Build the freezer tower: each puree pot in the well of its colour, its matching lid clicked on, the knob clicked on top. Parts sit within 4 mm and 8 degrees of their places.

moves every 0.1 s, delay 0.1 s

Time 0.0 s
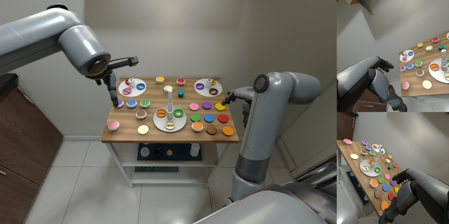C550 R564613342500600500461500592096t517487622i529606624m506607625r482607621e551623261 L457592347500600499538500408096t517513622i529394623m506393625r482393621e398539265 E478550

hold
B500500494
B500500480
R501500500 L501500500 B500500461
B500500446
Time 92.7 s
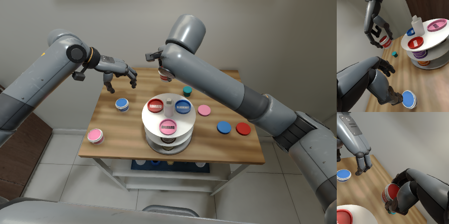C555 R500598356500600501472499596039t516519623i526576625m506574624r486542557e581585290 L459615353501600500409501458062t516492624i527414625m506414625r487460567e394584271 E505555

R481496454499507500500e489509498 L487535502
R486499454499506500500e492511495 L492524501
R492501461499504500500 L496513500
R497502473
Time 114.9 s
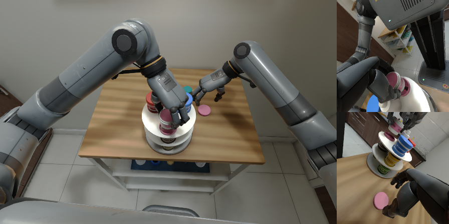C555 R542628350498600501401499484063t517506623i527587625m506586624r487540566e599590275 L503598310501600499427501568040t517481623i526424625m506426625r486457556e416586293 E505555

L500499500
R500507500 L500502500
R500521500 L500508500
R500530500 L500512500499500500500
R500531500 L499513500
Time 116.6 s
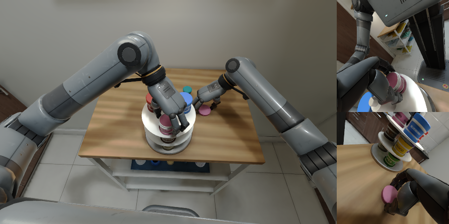C555 R542643350499600502401499484048t516514623i526579624m506578624r487540563e596594274 L503605310501600499427502568060t517492623i527415625m506416625r487459561e415588291 E505555

Rr500500497 Lr500500504
R500502500
Lt500499500r500500502
Rr500501498
R500500500 L500498501
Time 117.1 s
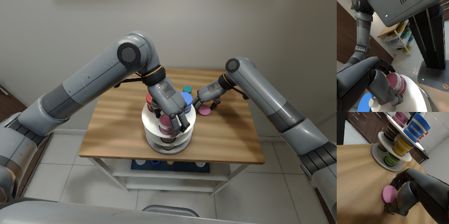C555 R542643350499600502401499484047t516514623i526579624m506577624r487540559e596594274 L503605310501600499427502568062t517493623i527414625m506414625r487460566e415588291 E505555

R500487500 L500486501
R501471498r500501498 L500473502
R508460489501499500500 L503465511500495499500
R516457479500498500500 L508464522500489499500t500497500i500502500m500503500
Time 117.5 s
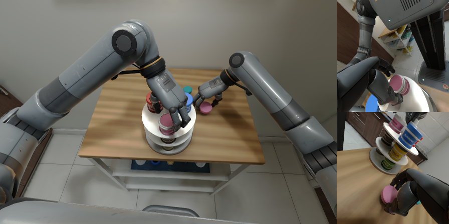C555 R542635349499600502401499483047t516514623i526579624m506578624r487542557e597592274 L503597311501600499426502567062t517493623i527414625m506414625r487460567e416586293 E505555

R520461469500498500500 L512473533500486500500t500494500i500504500m500505500
R521465463499498500500 L515485542500484500500t500495500i500504500
R516467459499497500500 L516498546500484500500t500499500i500499500m500501500
R508467457499496500500 L515509546501485500500t501492500i500503500m500504499r500500499
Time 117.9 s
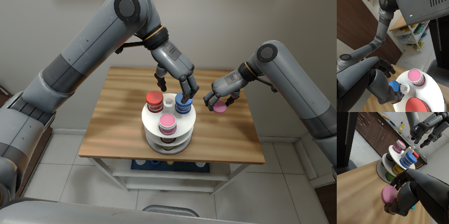C555 R551618335499600502402499481047t516514623i526579624m506578624r487542556e608589265 L509587327502600499413502549053t517488623i527418625m506418625r487460567e421580300 E505555

R496467457499496500500 L514517544501487499500t500499500i500502500m500501500r500501500
R485468458499496500500 L513522543501488499500t500494500i500504500m500504499r500500499
R473471463498497500500 L512527541501490500500t500503500i500501500m500499500r500500501
R463475470498497500500 L512531539502491500500
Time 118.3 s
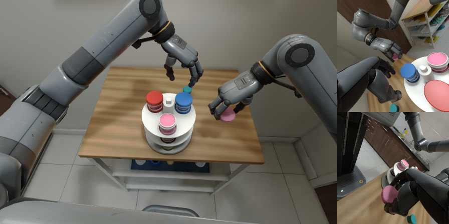C555 R548604317499600503403499475047t516514623i526579624m506578624r487542556e615587256 L515595346502600499405502532047t517484623i527420625m506421624r487460566e428578304 E505555

R455479478 L512534538502491499500t500503500
R450483485499498501500 L512536536501492499500
R447485491 L511538533501493500500
R447487496500499501500 L511539530502493500500
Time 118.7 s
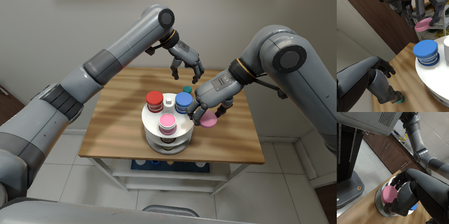C555 R528595308499600501404499472047t516514623i526579624m506578624r487542556e611587264 L520609362502600499402502520051t517487624i527420625m506419624r487460567e437579306 E505555

R449489501500499501500 L511539527502494500500
R452490504 L510537524501495500500
R464492505 L508528517501496500500
R478496504 L505518509502497500500
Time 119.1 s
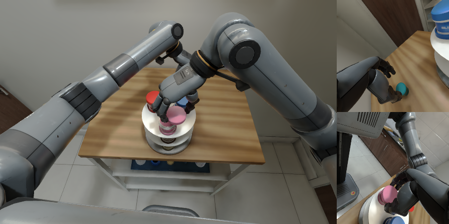C555 R506590309499600501404499471047t516514623i526579624m506578624r487542556e599585279 L525625373502600500401502512051t517487624i527420625m506419624r487460567e448579307 E505555

R490498502 L502509503
hold
hold
hold
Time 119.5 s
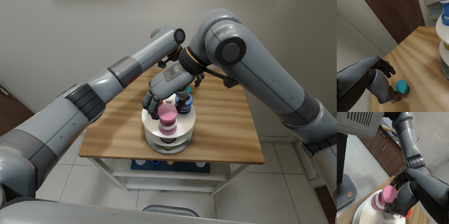C555 R502589310498600501404499471047t516514623i526579624m506578624r487542556e595584283 L525628375502600502400502510051t517487624i527420625m506419624r487460567e450579307 E505555

R501508501t504535491i499481497m500484496r500501500 L500508501
R501516500t504538489i498480496m500482495 L500515501
R501518500t505539489 L500519500500500501500
R501517500 L500519500
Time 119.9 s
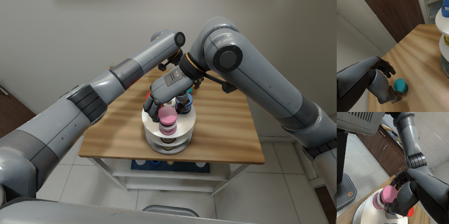C555 R503594310498600501404499471047t515514623i526579624m506578624r486543556e595586282 L525632375502600502400502510051t517487624i527420625m506419624r487460567e451580307 E505555

R500516500t505537490e500509493 L500514500
R500515500t505539489 L500509500t500497500i500503500m500503500
R500513500t505540488i498479496m500481495 L500505500t500491500i499508500m500508500
R500514500 L500503500t500488500i499512500m500512500
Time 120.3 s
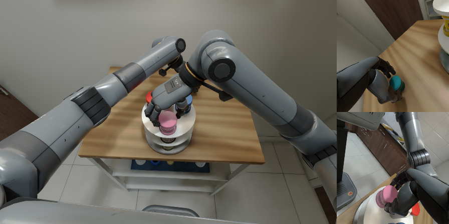C555 R503599310498600502404498471047t516514623i526579624m506577624r486543556e596589279 L525638375501600502400501510048t517486624i526421625m506421624r487460567e453581306 E505555

R501514500t505541487 Lt500496500i500505500m500505500r500500499
R501512501 Lt501490498i500505499m500504499r500500498
Lt502475493i499512497m500508497r500500497
Lt504462486i498519494m500515494r500500497
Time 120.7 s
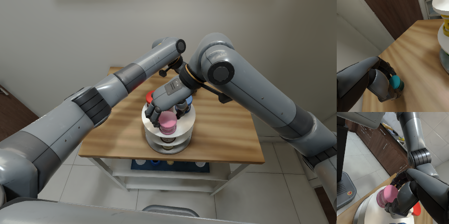C555 R503600310497600502404498471046t515515623i526579624m506577624r486543556e596589279 L525638375501600502400501510035t517479623i526427625m506428624r487460566e453581307 E505555

Li498520494m500515494r500500497
Lt505463486i498523493m500518493r500500497
L499501502t505466488i498521494m500517494r500500497
L499501503t504473492i499518496m500513496r500500497
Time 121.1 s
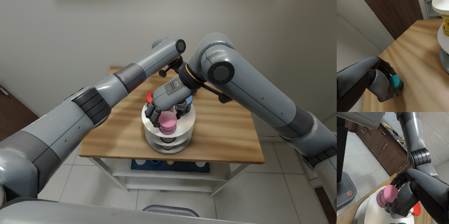C555 R503600310497600502404498471046t515515623i526579624m506577624r486543556e596589279 L525638375501600502400501510032t516477623i526427625m506429624r487460562e453581307 E505555

Lt504474492i499517496r500500497
Li499516496m500512496
Lt504474492r500499497
hold
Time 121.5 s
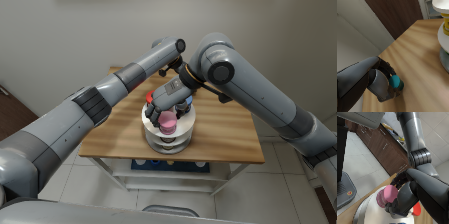C555 R503600310497600502404498471046t515515623i526579624m506577624r486543556e596589279 L525638376501600502400501510033t516477623i526427625m506429624r487460559e454581307 E505555

R500507501t502521497i499489499m500490498 Lt504476494i499515497m500511497
R499499501t500501500i500499500m500499500 Lt504477494m500510497r500499499
R499496501t500499500i500501500m500501500 Lt504478494i499514497r500498499
R500497501t500499500i500502500m500501500 Lt504476494
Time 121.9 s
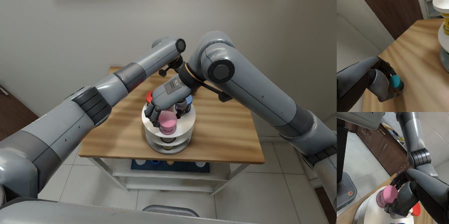C555 R503599310498600501404498471049t515512623i526579625m506578624r486543556e596589279 L525638375501600502400501510033t517478623i526427625m506429624r487458557e454581306 E505555

R500496500t500499500i500502500m500502500 L499494500t504474492i499516496m500511496
R500494499t500499500i500503500m500502500 L500480500t504471491i499517496m500512496
R502487500t501492500i501508500m500509500r500499504 L499466497t503478494i499514497m500509497
R506477502t502494500i501507500m500507500r500497506 L495456493t503479495i499513497m500508498
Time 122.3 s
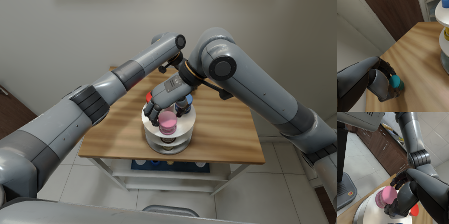C555 R503597309498600501404499471054t515511623i527582625m506581624r486543556e595588279 L525632375501600502400501510033t517477623i526427625m506429624r486457556e452580306 E505555

R517474506500502500500t502496500i500503500m500505500r500497507 L491453487t503478494i499514497m500509497
R533476510500504500500t501500500r500499506 L488455481t503475493i499515496m500510497
R546485512500505500500t500501500r500500504 L487458475t503472491i499517496m500512496
R551498511499505499500r500500503 L487460472t504471491e471498496
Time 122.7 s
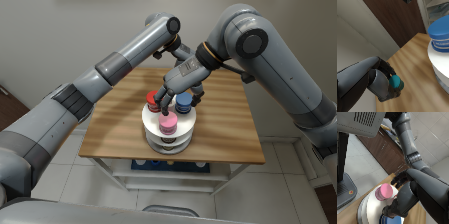C555 R513587313498600502403498475064t517506623i527587625m506587624r487540564e600584280 L521613369501600503400501510033t517478623i526427625m506429624r486457556e443579307 E505555

R551511508499505499500 L486462469
R549520506500505499500 L484464467
R546528503500504499500 L483467465m500512496
R543532501499504499500 L484469462
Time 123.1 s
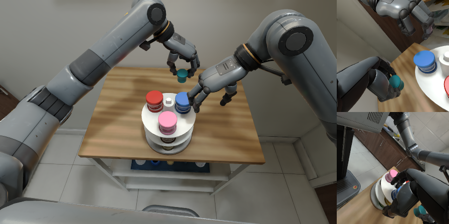C555 R535592317498600502402499482064t516506623i527587625m506587624r487540566e611584267 L515596355501600503400501509033t517478623i526427625m506429624r486457556e430579304 E505555

R541536499499505499500 L485471460
R538538498500506499500 L485474459
R535538497500506499500e507508465 L486477458
R533538495500507498500 L487480458
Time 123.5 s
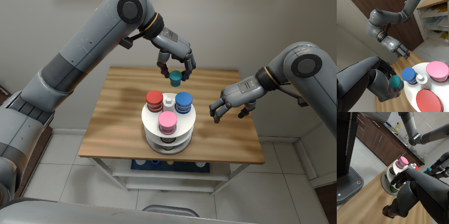C555 R552608316498600501400499490064t516506623i527587625m506587624r487540566e618587250 L508584338501600503400501509033t517478623i526427625m506429624r486457556e420579300 E505555

R526531495499507498500 L489485465
R517521496499506499500 L493490476
R509511498500504499500 L496495487
L499498496499500499500t503474492i499516496m500511497
